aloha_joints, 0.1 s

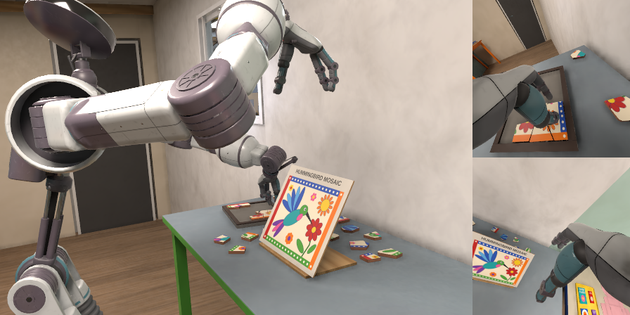R joints 107 54 -56 113 -107 101 -129, 648 -244 546, 0 0 -100, 100 0 0, 119, tips 21 -14 152, 30 130 154, 6 130 155. L joints 87 43 -89 88 51 -107 155, 744 346 62, 20 5 -98, 27 -96 1, 21, tips 21 -29 153, 22 -87 155, 9 -55 93. Torso joints 530. Base. Camera 221 -1223 538, 23 96 -16, 97 -24 -6
[1.518, 0.743, -1.556, 1.539, 0.888, -1.859, 2.713, 0.18, 0.021, -0.029, 0.153, 0.022, -0.087, 0.155, 0.009, -0.055, 0.093, 1.873, 0.941, -0.975, 1.964, -1.861, 1.770, -2.253, 1.00, 0.021, -0.014, 0.152, 0.030, 0.130, 0.154, 0.006, 0.130, 0.155, 0.530, 0.000, 0.000, 0.000]

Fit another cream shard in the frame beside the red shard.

[1.544, 0.717, -1.574, 1.489, 0.885, -1.836, 2.670, 0.21, 0.021, -0.026, 0.153, 0.022, -0.089, 0.155, 0.009, -0.054, 0.092, 1.867, 0.942, -0.977, 1.962, -1.863, 1.766, -2.254, 1.00, 0.021, -0.014, 0.152, 0.030, 0.130, 0.154, 0.006, 0.130, 0.155, 0.532, 0.000, 0.000, 0.000]
